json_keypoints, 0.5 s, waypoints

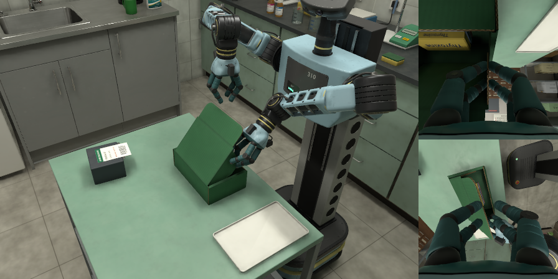R 435 -42 280, 5 3 -100, -97 22 -4, 19, tips 18 -18 131, 19 18 131, -19 17 130, -19 -18 131. L 487 99 131, 76 1 -65, -1 100 1, 0, tips 19 6 131, 19 -7 130, -19 -7 130, -19 6 130. Base. Camera 1004 769 850, -43 -68 -60, -84 54 0
{"right": {"points": [429.4, -46.3, 399.9, 454.5, -46.8, 280.9, 416.1, -38.2, 279.3], "thumb": [18.5, -17.6, 130.6], "index": [18.6, 18.0, 130.7], "middle": [-18.6, 17.3, 130.5], "ring": [-18.6, -18.3, 130.8]}, "left": {"points": [395.2, 98.5, 209.0, 486.8, 109.4, 131.5, 486.9, 89.4, 131.4], "thumb": [18.6, 5.8, 130.6], "index": [18.6, -7.2, 130.4], "middle": [-18.6, -6.9, 130.4], "ring": [-18.6, 6.3, 130.3]}, "base": [0.0, 0.0, 0.000]}

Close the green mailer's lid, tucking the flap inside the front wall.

{"right": {"points": [444.9, -1.8, 358.9, 464.5, -1.4, 238.9, 425.0, -1.1, 239.0], "index": [18.6, 18.0, 130.6], "middle": [-18.6, 16.6, 130.4], "ring": [-18.6, -18.5, 130.8]}, "left": {"points": [395.2, 99.4, 208.4, 486.9, 110.1, 131.0, 487.0, 90.1, 131.0], "thumb": [18.6, -9.7, 122.1], "index": [18.6, 14.9, 117.2], "middle": [-18.6, 15.0, 117.3], "ring": [-18.6, -14.8, 118.0]}, "base": [0.0, 0.1, 0.000]}
